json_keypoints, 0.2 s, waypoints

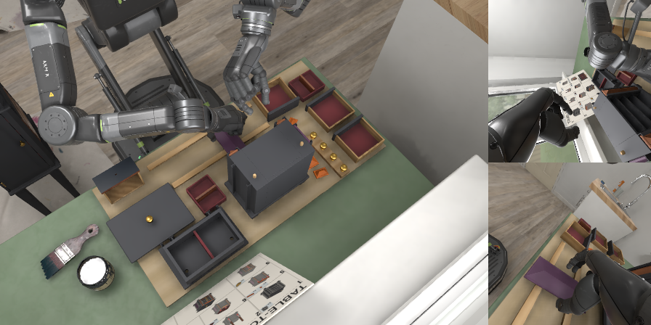R 458 -5 829, 0 -1 -100, 1 100 -1, 63, tips 15 8 125, 24 86 126, 6 86 125, -10 40 66, -21 39 60. L 587 -5 1127, 71 0 -71, -1 100 0, 14, tips 15 -26 124, 16 -67 125, 6 -44 74, -10 -40 66, -22 -39 60. Base. Camera 967 -325 1887, -34 26 -90, 59 81 1
{"right": {"points": [458.1, -3.7, 948.8, 458.3, -45.9, 829.1, 458.7, 36.8, 828.6], "thumb": [15.1, 8.2, 124.6], "index": [23.7, 85.9, 125.5], "middle": [6.1, 85.8, 125.3], "ring": [-9.9, 40.2, 66.1], "little": [-21.1, 38.9, 59.6]}, "left": {"points": [502.7, -5.6, 1211.9, 587.2, 11.8, 1126.8, 587.4, -22.4, 1126.8], "thumb": [15.3, -26.1, 124.2], "index": [15.6, -66.7, 125.3], "middle": [6.0, -43.7, 74.4], "ring": [-9.9, -40.3, 66.2], "little": [-21.6, -39.1, 59.9]}, "base": [0.0, 0.0, 0.000]}

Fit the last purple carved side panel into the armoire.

{"right": {"points": [457.9, -2.7, 931.5, 458.2, -45.2, 811.8, 458.8, 37.9, 811.1], "thumb": [15.0, 7.5, 123.8], "index": [23.7, 86.1, 125.5], "middle": [6.1, 86.0, 125.3], "ring": [-9.9, 40.2, 65.8], "little": [-20.8, 38.9, 59.4]}, "left": {"points": [502.8, -5.7, 1212.1, 587.3, 11.8, 1126.9, 587.5, -22.5, 1127.0], "thumb": [15.2, -26.3, 124.1], "index": [15.4, -66.5, 125.3], "middle": [6.0, -43.7, 74.6], "ring": [-9.9, -40.5, 66.5], "little": [-21.0, -39.1, 60.3]}, "base": [-0.2, -0.1, 0.000]}
